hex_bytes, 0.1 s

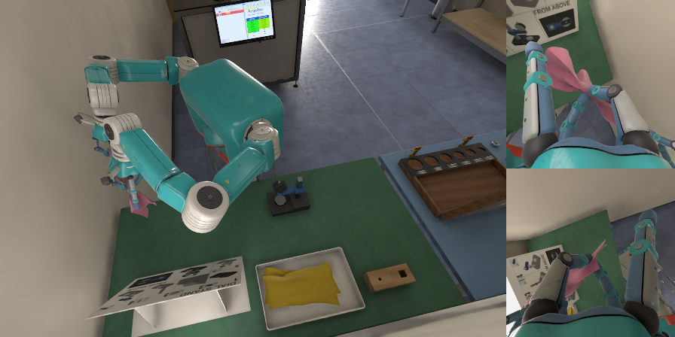R -534 599 518, -34 91 -25, 73 42 54, 0, tips 0 -5 121, 83 0 119, 0 6 118, -81 0 120. L -428 597 379, -35 91 -24, -73 -42 -53, 1, tips 0 4 121, 82 0 119, 0 -10 120, -76 0 122. Base. Camera 980, -6 81 58, 100 7 0

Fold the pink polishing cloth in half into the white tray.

8008087F7800800800FFF8008008008008008008008008008008008007FF7FA7F57FC8117F9FFF8007F37F980080080080080D7F38008008007C27EC855
